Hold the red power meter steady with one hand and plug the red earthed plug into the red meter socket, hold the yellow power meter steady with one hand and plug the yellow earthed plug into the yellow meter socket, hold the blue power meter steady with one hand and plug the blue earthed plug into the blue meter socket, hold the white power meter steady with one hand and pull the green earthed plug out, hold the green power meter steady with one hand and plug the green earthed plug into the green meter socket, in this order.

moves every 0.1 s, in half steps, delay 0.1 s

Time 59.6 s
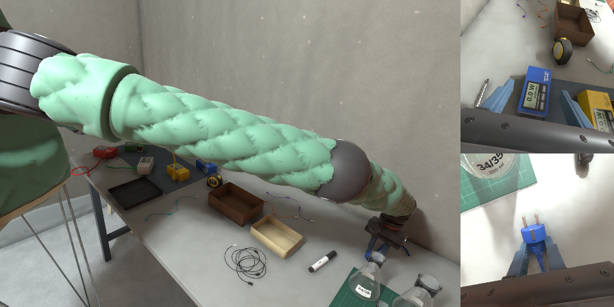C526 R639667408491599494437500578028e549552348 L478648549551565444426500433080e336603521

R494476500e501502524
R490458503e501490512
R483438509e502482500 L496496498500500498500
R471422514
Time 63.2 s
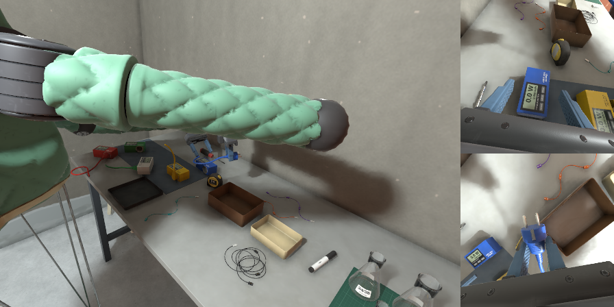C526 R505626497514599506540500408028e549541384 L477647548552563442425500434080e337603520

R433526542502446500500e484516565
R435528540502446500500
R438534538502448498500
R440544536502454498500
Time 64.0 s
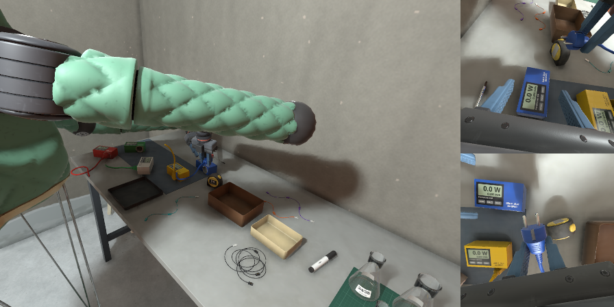C526 R480645514508599513588499453028e541551407 L477648548552562442425501434080e337604520

R484534507
R492514502
hold
L496496500
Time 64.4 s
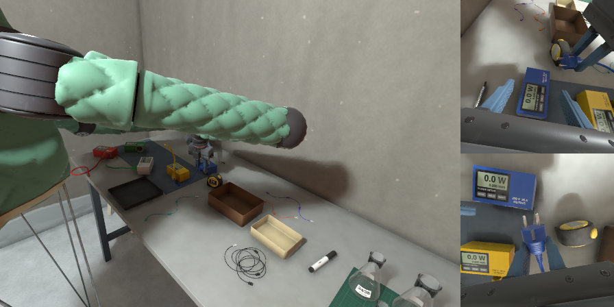C526 R477652516507599514589500455028e540554409 L478648548552562441425500434080e337604520

L496496500
hold
hold
R498498498
R500498498
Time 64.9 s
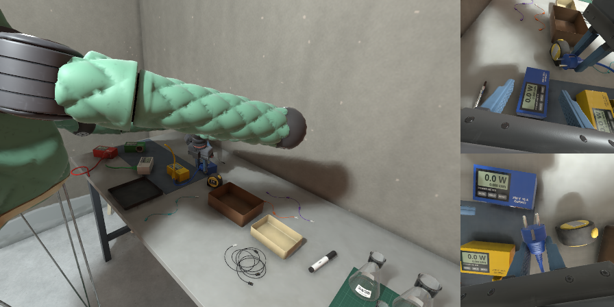C526 R477652516507599514589500455028e540554409 L477648548552562441425500434080e337604520

hold
hold
hold
L498506498
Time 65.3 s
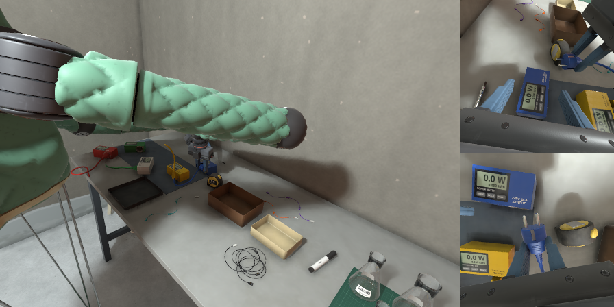C526 R478652516507599514589500455028e540554409 L477648548552562441425500434080e337604520

L498516496500500502500
L498532494498500504500
L500542492
L503546490500498502500
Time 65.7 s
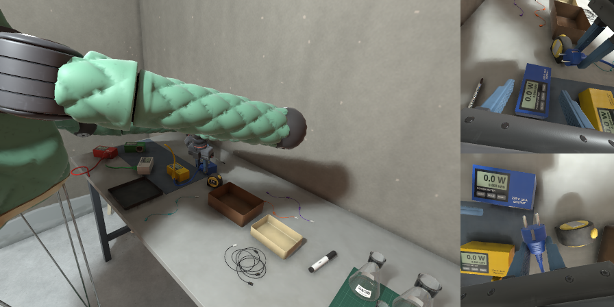C526 R478652516507599514589500455028e540554409 L478655547551562440425498434080e339605518

L502542492
L500534494500500500500
L500526496
L498516496
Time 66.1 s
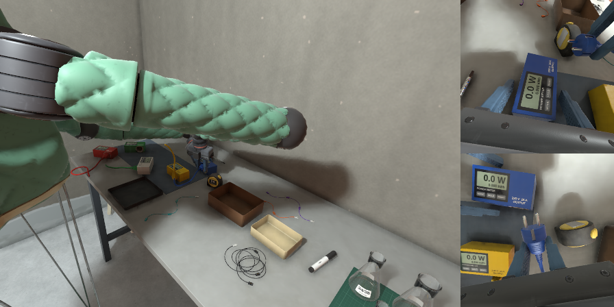C526 R478652516507599514589500455028e540554409 L479663546551562441425498434080e342607515

L498508496
hold
L498498500
L498496500500500500460
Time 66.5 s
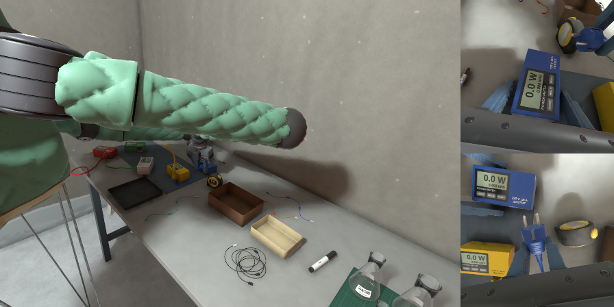C526 R477652516507599514589500455028e540554409 L479665546551562441425498434080e342608515

L498496498500500500460
L498496498500500500460
L496496500500500500460
L496496500500500500490
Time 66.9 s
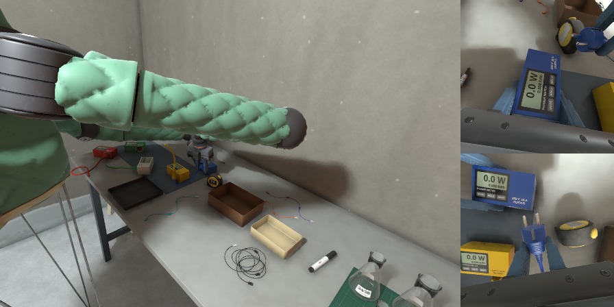C526 R478652516507599514589500455028e540554409 L479665546551563441425498434060e343608515

L498496500500500500490
L498496498500500500490
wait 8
L496496498
hold
hold
L498496498500498500500
L498496496500494500500
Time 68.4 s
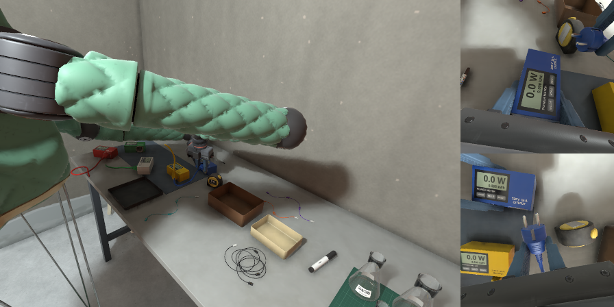C526 R478652516507599514589500455028e540554409 L479665546551563441426497433060e342608515

L496496494500490500500
L496496492500486500500
L497496488500484500500
R496496498500498502500 L497496488502482498500
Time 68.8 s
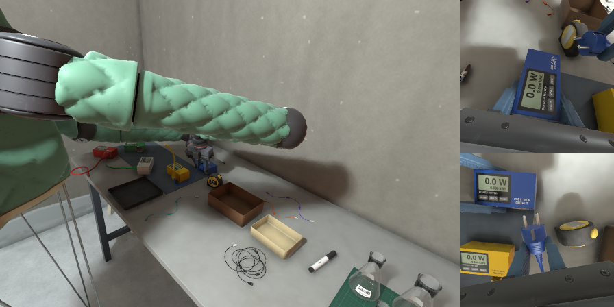C526 R477652516507599514589500455028e540554409 L479665544556563446432497426060e337611514

L499496488502480498500
L499496488500480500500
R498496500498500500500 L499496488500480500500
R498498500 L499496488500480500500
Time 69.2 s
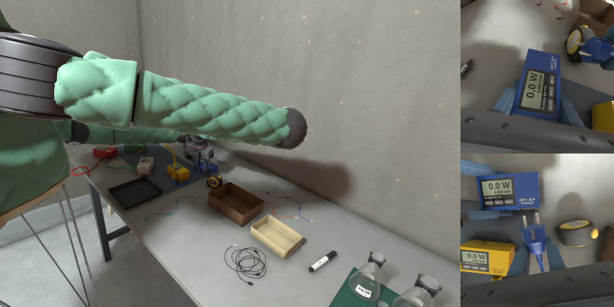C526 R477652516506599513590500456028e540554409 L479665542564563456444498417060e329614513

R498504500 L496496492500482500500
R498514500e493508514 L496496492500484500500
R498522500e491512515 L496496494500488500500
R498526500e489516515 L496496496
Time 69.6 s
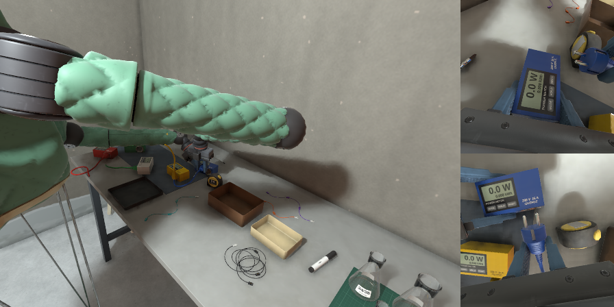C526 R477655516506599513590500456028e539555410 L479665540568564464455498411060e324617512

R498528500 L496496498500498500500
R498530502
R498526500 L498496498
R498522498500500500500
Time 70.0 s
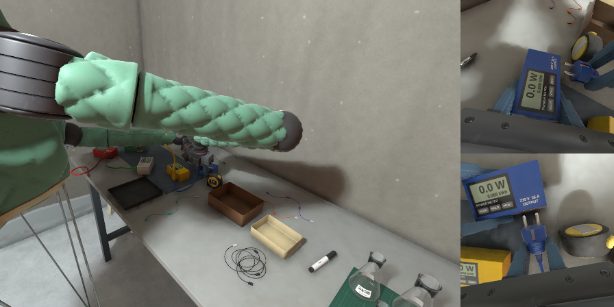C526 R478662516506599513590500456028e538559411 L479665540568564464455498411060e324617512

R498514500
R496508500
R496502500
hold
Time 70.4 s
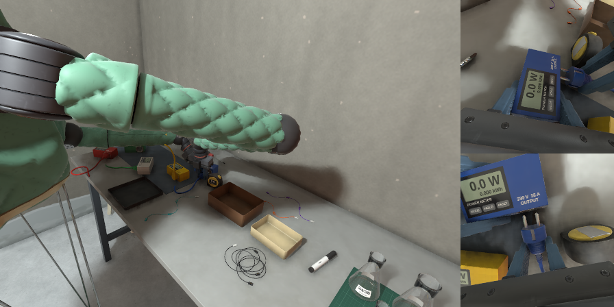C526 R477665516506599513590500456028e537560412 L479665540568564464455498411060e324617512

hold
R500498502496498502500
R504498504492496504500
R505496510492496504500
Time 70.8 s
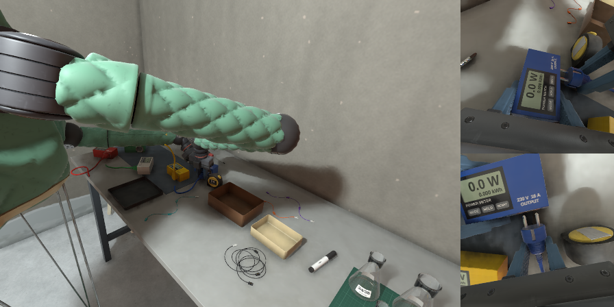C526 R478665517504599510590501457028e537560413 L479665540568564464455498411060e324617512

R507496514492496502500
R509496517
R507496516
R505498514
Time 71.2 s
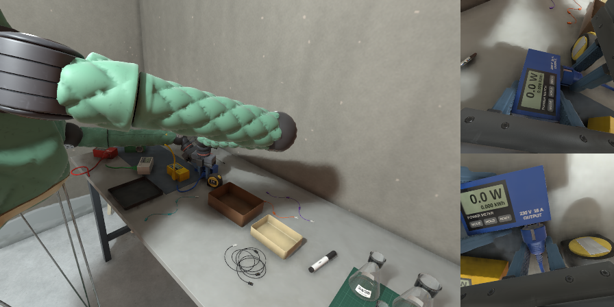C526 R480666521503600506591500459028e535560416 L479665540568564464455498411060e324617512

R503496510
R504496508
R502496508
hold
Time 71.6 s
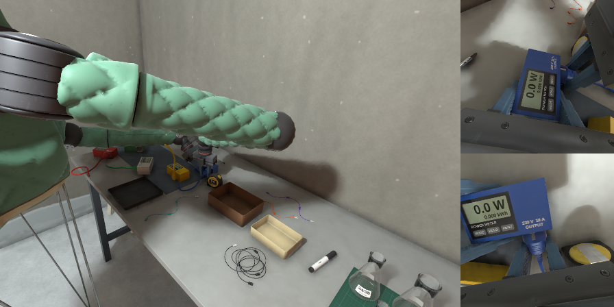C526 R481666523503600506591500459028e535560417 L479665540569564465456498410060e324616512

hold
R500498500
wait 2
R500496502 L496496494
R500496504 L494496494500504498500
R502496506 L494496492500506498500
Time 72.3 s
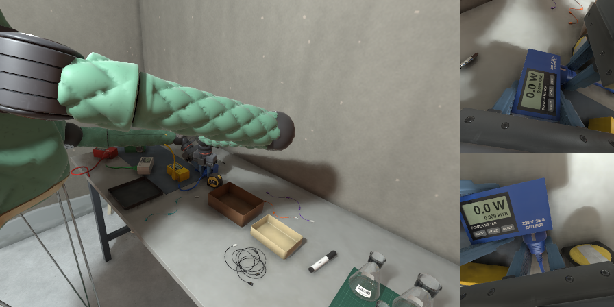C526 R481666523503600506591500459028e535560417 L479665540569564465456498410060e324617512

R504496508 L495496490498508500500
R505496512 L493496488498510500500
R505496512 L493496488498510500500
R507496512 L493494486498512500500
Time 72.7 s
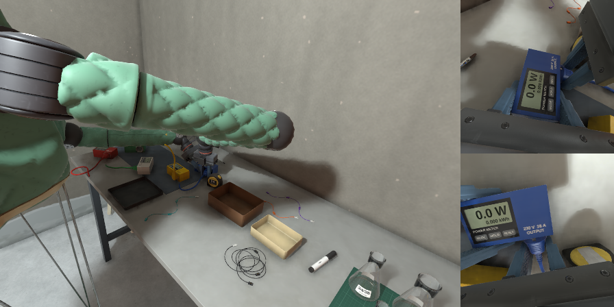C526 R482666524503600505591500459028e534560418 L479665540568564464454499411060e324616512

R509496515 L491494481498514500500
R509496517 L491496479
R511498519 L489496477496516500500
R511496519 L489496475496520500500
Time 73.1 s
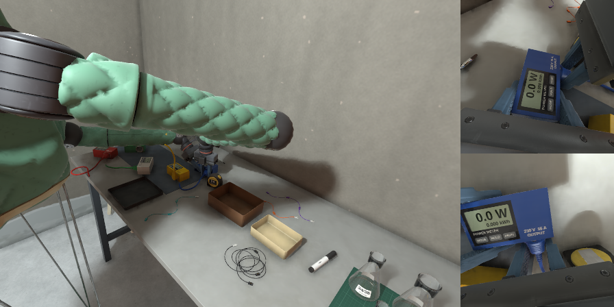C526 R482666525502600504591500459028e534560419 L479665540568564465454500411060e324616512

R511496517
L489496475
hold
hold
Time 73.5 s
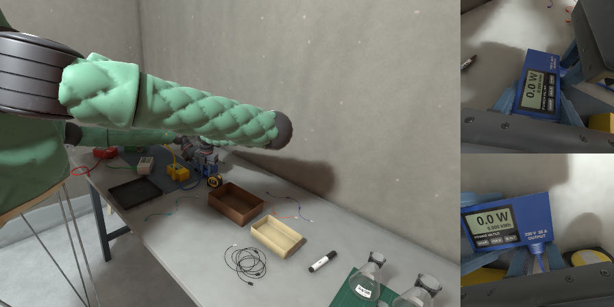C526 R482666525502600504591500459028e534560419 L478665540568564464453501412060e324616512

hold
L491498477494516502500
R509496513 L493498480494512502500
R508496508 L493498484494508502500
R504496504 L495496488494506500500
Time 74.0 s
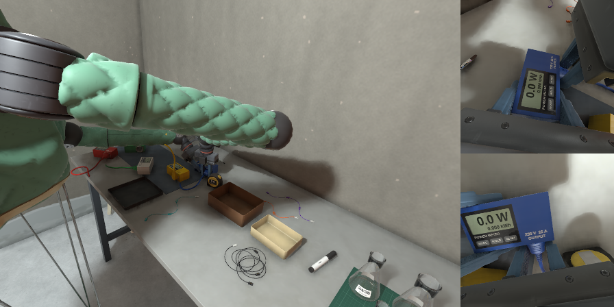C526 R482666525502600504591500459028e534560419 L479665540568564464454500411060e324616512

R502496502 L496496492496502500500
R500496500 L498496496498498500500
R498496498 L498496500498496500500
R496496496e495500510 L500496500498496500500
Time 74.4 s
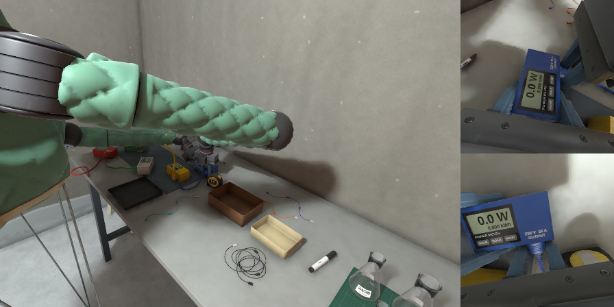C526 R483666525503600506591500459028e534560418 L479665540569563464455498411060e324617512

L500496502500496500500
hold
hold
R498496498500500500500 L498496498500500500500
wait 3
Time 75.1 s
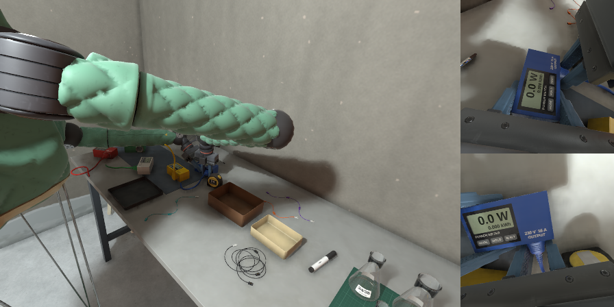C526 R483666525503600506591500459028e534559418 L479665540569563464456498410060e324617512

R496496500500500500510 L496496500500500500510
hold
hold
hold
hold
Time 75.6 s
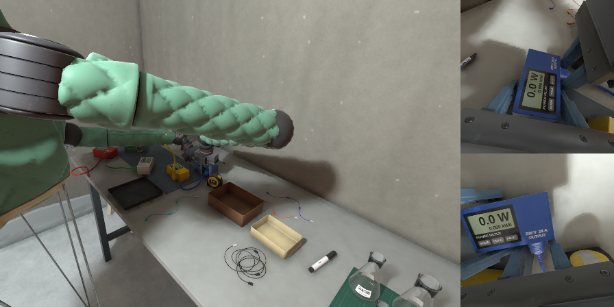C526 R483666525503600506591500459038e534559418 L479665540569563464456498410070e324617512

hold
R496490496 L496486500500498500500
R491480491 L492474504
R485462489500502500500 L484452507
R477446487 L474432506
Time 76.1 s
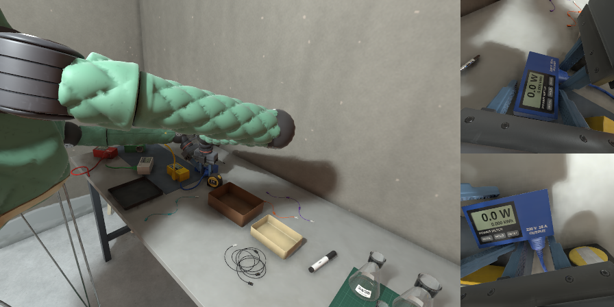C526 R481662524503600506591500458038e535558417 L477660541569564465456498410070e321615514

R463430488500504500500 L459414508500506500500
R449420487502510498500 L443406509500512498504
R432420490502518498500e492480526 L425408508500522498500
R420428495502522498503e486484537 L412420503500530500504
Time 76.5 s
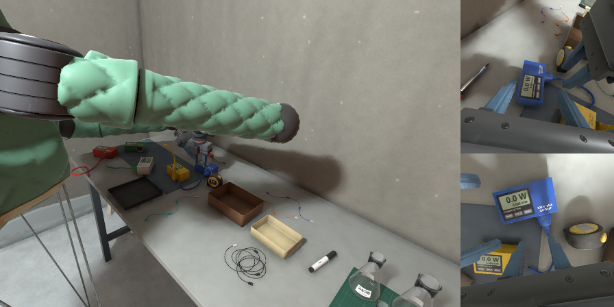C526 R471646521504600508588500452038e536552418 L466642542566563460449498414074e311609520

R408436500504526498500e477492549 L398430504500536500500
R402448502504530496500e468502558 L388448501500540500503
R398458504504532496500e460508568 L380464499500542500500
R395468506504530496500 L378480499500544500500
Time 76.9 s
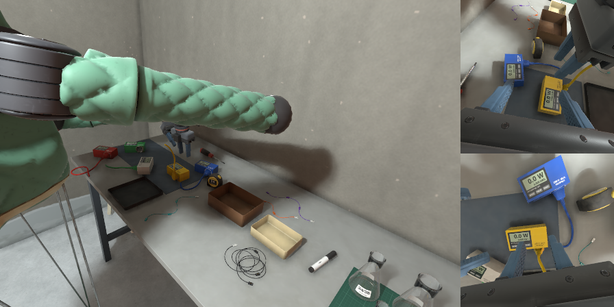C526 R450635522508599510575500434041e531551428 L443630543552564444427499432080e297602525

R393476508504528496500 L376496499500546500500
R389482509504530494500 L376512499500548500500
R393490508502530494500 L384532497500548500500
R391498507502530496500e425526580 L396548498500548500500
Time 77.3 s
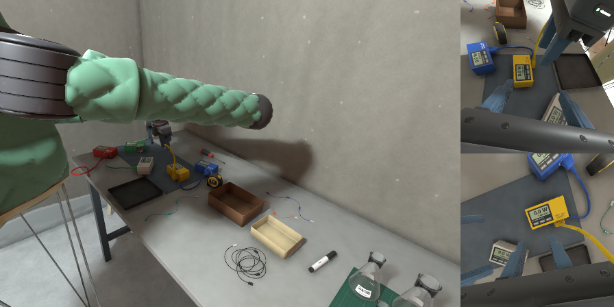C526 R427631524514598510558500418041e519555445 L417633543531564430408500460080e286598525

R393508508504532494500 L416558497500544500500
R393514506504534494500 L438558496498538500500
R402524504502536494500 L464546498500524500500
R410532505502538492500 L482532497502514500500
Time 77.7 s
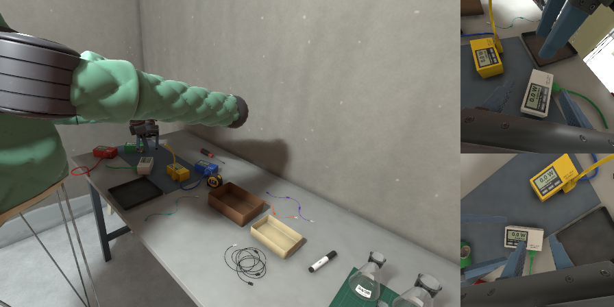C526 R404635526521598507535499406041e501562460 L402645543512564424401501485080e284598525

R424538501502536492500 L494516496
R442538500502532494500 L500502496500502502500
R466530498502522496500
R482522497502514498500
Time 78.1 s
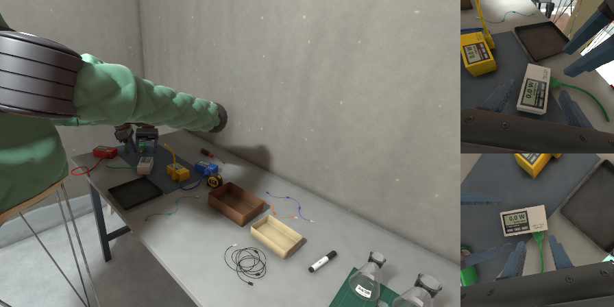C526 R391643527527596503512499401041e486571467 L401647543509564424401500488080e285599525

R494510498 L500498496
hold
hold
hold
hold
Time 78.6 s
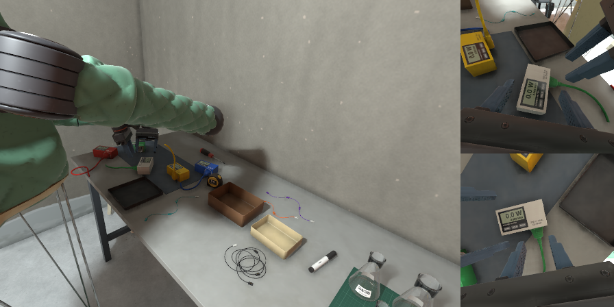C526 R390645527527596503510500400041e485573467 L401647543509564424401500488080e285599525

hold
R504498496 L504498496
hold
hold
hold
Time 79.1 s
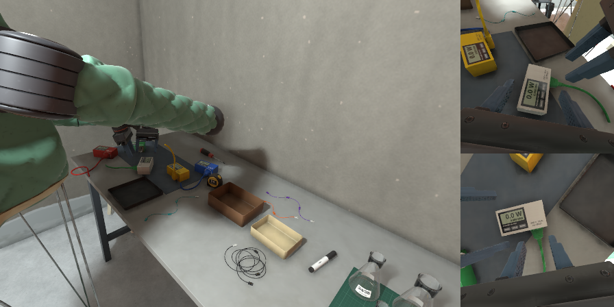C526 R390645527527596503510500400041e485573467 L402648542509564424401500488080e285599525

R500504498 L500504496500502500500
R502514498 L500512494
R506530498 L500524492500502500500
R508540498e492514498 L500532492
